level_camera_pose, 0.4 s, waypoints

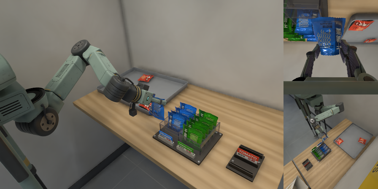R 11 450 666, 54 63 56, -72 1 69, 57. Base. Camera 1438, -7 53 85, 99 12 0
R503613417554563556428501569057 B500500500

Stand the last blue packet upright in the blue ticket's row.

R514614403562546563429500570057
